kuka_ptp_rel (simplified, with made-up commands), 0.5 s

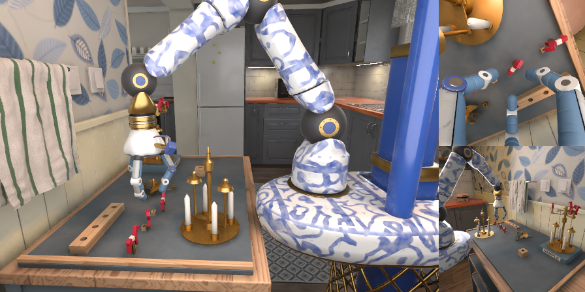R joints 5 26 20 105 -11 51 -1, 496 88 939, 0 0 -100, 93 37 0, 46, tips 0 -31 147, 27 16 146, -27 16 146. Torso joints 517. Camera 321 668 1191, 1 -97 -25, -100 -1 -1

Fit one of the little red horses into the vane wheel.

PTP_REL {A1 -0.36, A2 2.88, A3 -0.59, A4 -0.29, A5 -1.12, A6 -2.32, A7 -0.48}
GRIP(46.7)
